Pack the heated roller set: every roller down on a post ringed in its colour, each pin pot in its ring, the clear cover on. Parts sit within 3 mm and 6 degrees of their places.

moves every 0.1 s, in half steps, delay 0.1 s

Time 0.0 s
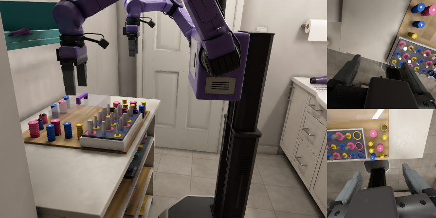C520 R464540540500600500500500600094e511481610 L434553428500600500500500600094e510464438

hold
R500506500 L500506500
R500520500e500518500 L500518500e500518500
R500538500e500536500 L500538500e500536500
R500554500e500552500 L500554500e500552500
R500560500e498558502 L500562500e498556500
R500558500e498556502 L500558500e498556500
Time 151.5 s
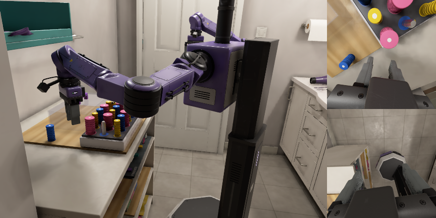C520 R547553627500600500600500501094e623534627 L420589447501600500562499421038e487546396

L379530552500496502500
L379520554
L400514549500496504500
L424510538500498504500
L457506524
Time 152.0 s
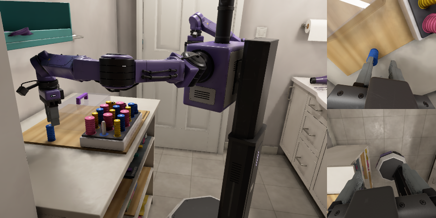C520 R547553627500600500600500501094e623534627 L397594457501600500564499423038e469533410

hold
hold
hold
hold
L498504500
L498510500
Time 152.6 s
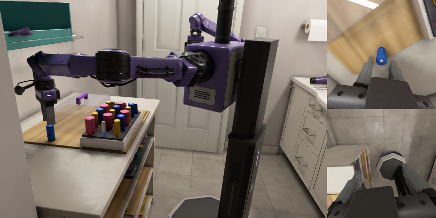C520 R547553627500600500600500501094e623534627 L393595459500600500564500423038e465531415

L498522500
L500534500
L500546500
L500552500
L500552500e496514504
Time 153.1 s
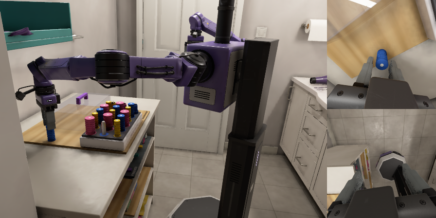C520 R547553627500600500600500501094e623534627 L393600459500600500564500423038e464532416

L500546500e496514504
L500532500e496516502
L500520500e498508502
L500510500
hold
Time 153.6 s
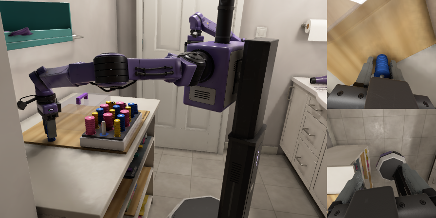C520 R547553627500600500600500501094e623534627 L393608459500600500564500423038e463534417

hold
L500500500500500500484
hold
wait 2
L502498498500500500492
L504486498
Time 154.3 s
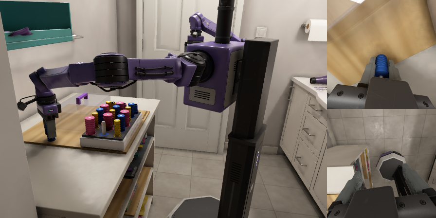C520 R547553627500600500600500501094e623534627 L393608459500600500564500423028e463534417

L508472494
L531460487
L559454477
L590448462500502500500
L608444453
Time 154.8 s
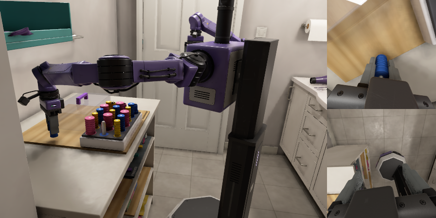C520 R547553627500600500600500501094e623534627 L399602457499600500564500423028e467534412

L619438446
L619432446498502498500
L615422449
L610416457
L605420477
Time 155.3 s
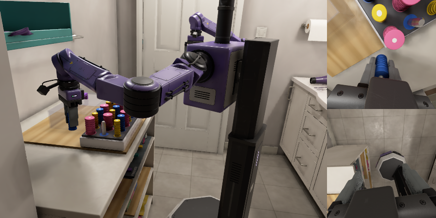C520 R547553627500600500600500501094e623534627 L422588446499600500563501422028e486546396

L600434497
L593462522500498498500
L584490542
L568514547
L552524543500498498500
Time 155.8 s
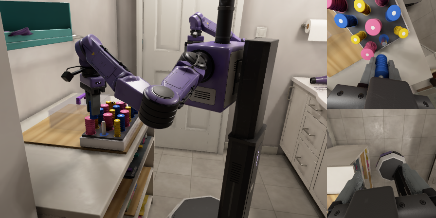C520 R547553627500600500600500501094e623534627 L441579448499600500563501423028e498551392

L531520529
L515510515500498498500
hold
hold
hold
L500506500
